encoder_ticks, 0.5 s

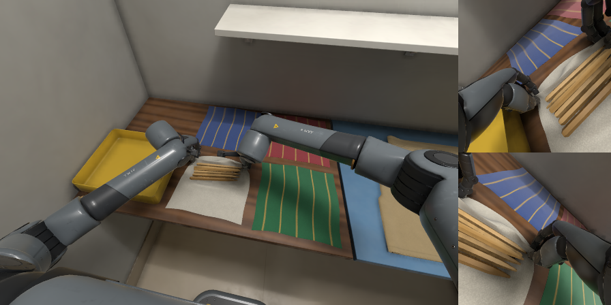R joints 68 28 -79 76 -135 62 -108, 568 42 15, -10 -1 -100, 99 4 -10, 0, tips 19 45 122, 25 61 122, 6 50 124, -13 41 57. L joints 11 43 -29 106 27 -65 34, 558 244 17, -10 -2 -100, -99 9 9, 0, tips 20 -49 121, 26 -69 123, 6 -49 125, -13 -40 60. Torso joints 678. Base. Head 11 50. Camera 122 14 628, 63 13 -77, 20 -98 0
2822,2363,1144,2915,508,2758,816,0,19,45,122,25,61,122,6,50,124,-13,41,57,2178,2534,1719,3251,2358,1312,2430,0,20,-49,121,26,-69,123,6,-49,125,-13,-40,60,678,0,0,2048,2178,2622

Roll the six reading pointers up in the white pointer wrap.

2823,2371,1139,2935,495,2762,833,0,20,64,113,24,59,122,6,37,117,-13,43,56,2167,2538,1719,3262,2350,1311,2433,0,20,-68,112,25,-62,122,6,-35,117,-13,-41,57,677,0,0,2048,2178,2623
